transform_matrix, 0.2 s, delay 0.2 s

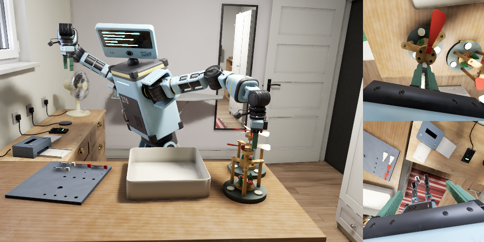R 412 -132 490, 0 0 -100, 0 -100 0, 110. L -99 835 234, 0 0 -100, -73 -69 0, 10. Base. Camera 871 1632 666, -56 -78 -27, -82 58 3
right matrix: 1.000 0.002 -0.001 0.412 0.002 -1.000 0.001 -0.132 -0.001 -0.001 -1.000 0.490; gripper: 0.110
left matrix: 0.686 -0.728 -0.004 -0.099 -0.728 -0.686 0.005 0.835 -0.006 -0.001 -1.000 0.234; gripper: 0.010
base: 0.000 0.000 0.000

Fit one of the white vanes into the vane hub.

left matrix: 0.686 -0.728 -0.003 -0.099 -0.727 -0.686 0.005 0.835 -0.006 -0.001 -1.000 0.225; gripper: 0.000
